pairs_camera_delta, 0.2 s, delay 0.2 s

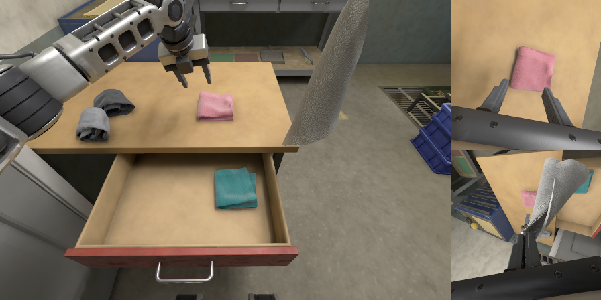R 203 -232 259, -51 10 85, 1 99 -11, 3. L -81 -196 564, 16 35 92, 98 -13 -12, 59. Base. Head 0 49. Camera 1229, 0 -66 -75

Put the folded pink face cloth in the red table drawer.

R: position x=+0 y=+0 z=+0 rotation rx=-0.1 ry=-0.1 rz=-0.1 grip=-3 | L: position x=-1 y=+16 z=+60 rotation rx=+2.3 ry=-2.7 rz=+1.3 | base forward=+0 left=+0 turn_left=+0.0 | head pan=-0.2 tilt=+0.1
